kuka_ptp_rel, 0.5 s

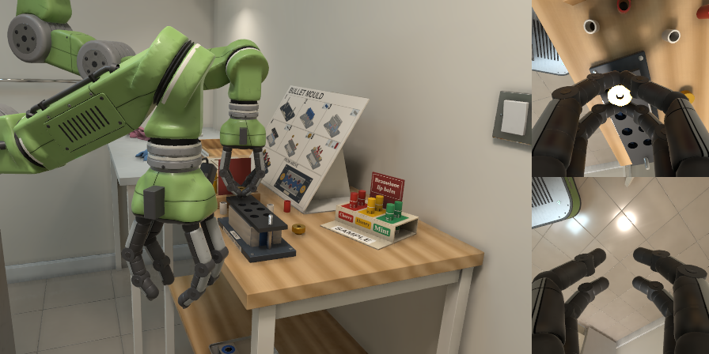R joints 11 9 17 91 111 158 113, 494 -276 75, 0 0 -100, 98 -21 0, 28, tips 18 -22 147, 18 22 147, -18 22 147, -18 -22 147. L joints -10 -15 78 36 137 123 -22, 504 125 80, 0 0 -100, 98 18 0, 0, tips 19 5 146, 18 -6 146, -18 -5 145, -18 6 146. Torso joints 820. Base. Camera 649 -741 346, -11 96 -26, 99 12 4

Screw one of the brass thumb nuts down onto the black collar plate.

R: PTP_REL {A1 -0.02, A2 -0.34, A3 0.92, A4 -0.26, A5 -0.88, A6 0.97, A7 -0.85}
R: GRIP(28.4)
L: PTP_REL {A1 -0.07, A2 -0.97, A3 4.50, A4 -5.11, A5 1.65, A6 -2.61, A7 -61.39}
SET_torso({t1 -2.5})
